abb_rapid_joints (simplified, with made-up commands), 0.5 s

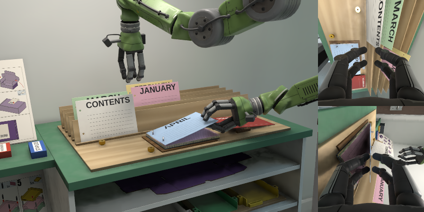R joints -32 -27 33 58 -87 43 46, 368 153 890, 36 91 -22, -1 24 97, 6, tips 18 -10 146, 18 11 146, -18 9 145, -18 -11 146. L joints 24 -12 67 58 137 133 -70, 505 356 1035, 16 -4 -99, 99 1 16, 18, tips 18 17 147, 18 -17 147, -18 -17 147, -18 17 147. Torso joints 843. Base. Camera -649 799 1257, 88 -41 -25, -43 -90 -3
T_ROB_R: MoveAbsJ [-31.8,-27.1,32.5,58.1,-86.7,43.1,45.9], v10, fine, tool0;
T_ROB_R: g_MoveTo 5.6;
T_ROB_R: Set_thumb [18.2,-10.1,145.7];
T_ROB_R: Set_index [18.4,11.4,145.7];
T_ROB_R: Set_middle [-18.4,9.4,145.4];
T_ROB_R: Set_ring [-18.4,-11.5,145.5];
T_ROB_L: MoveAbsJ [23.7,-12.4,67.5,57.9,137.2,132.8,-70.3], v10, fine, tool0;
T_ROB_L: g_MoveTo 17.6;
T_ROB_L: Set_thumb [18.2,16.8,147.0];
T_ROB_L: Set_index [18.4,-16.8,146.6];
T_ROB_L: Set_middle [-18.4,-16.9,146.6];
T_ROB_L: Set_ring [-18.4,16.9,146.7];
Set_torso [842.5];
Set_base [0.0,0.0,0.0];

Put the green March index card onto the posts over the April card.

T_ROB_R: MoveAbsJ [-32.6,-35.7,44.7,58.7,-105.0,37.4,62.9], v100, fine, tool0;
T_ROB_R: g_MoveTo 18.3;
T_ROB_R: Set_thumb [18.2,-17.0,146.3];
T_ROB_R: Set_index [18.4,17.9,146.5];
T_ROB_R: Set_middle [-18.4,17.4,146.4];
T_ROB_R: Set_ring [-18.4,-17.7,146.6];
T_ROB_L: MoveAbsJ [23.3,27.4,39.8,30.0,134.7,118.2,-64.7], v400, fine, tool0;
T_ROB_L: g_MoveTo 17.9;
T_ROB_L: Set_thumb [18.2,17.0,147.1];
T_ROB_L: Set_index [18.4,-17.2,146.7];
T_ROB_L: Set_middle [-18.4,-17.5,146.9];
T_ROB_L: Set_ring [-18.4,17.2,146.9];
